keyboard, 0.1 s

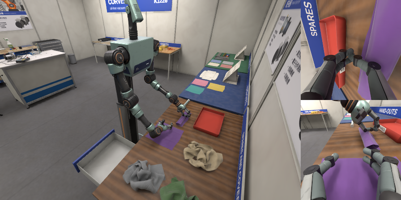R 144 866 929, 51 31 80, 84 0 -54, 60, tips 0 -39 146, 12 37 146, -12 37 146. L 368 873 1030, 64 65 -41, -54 76 35, 0, tips 0 2 144, 12 -1 147, -12 -3 146. Base. Camera 1716, -1 55 84, 100 2 0

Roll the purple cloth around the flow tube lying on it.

L> d4 s2
